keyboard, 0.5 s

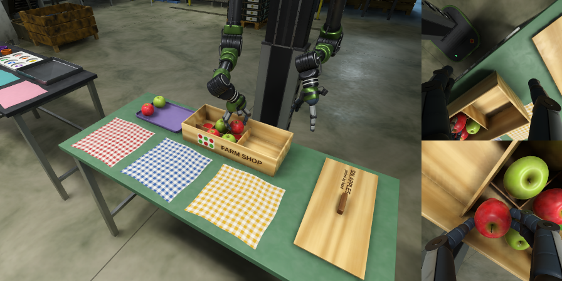R 123 684 944, 10 99 3, -97 11 -22, 57, tips 0 -36 145, 12 38 147, -12 38 147. L 404 613 892, 0 100 0, 24 0 -97, 126, tips 0 75 145, 12 -74 147, -12 -74 147. Base. Camera 772, 0 64 77, 100 0 0

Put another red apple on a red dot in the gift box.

R> a1 f20 x15
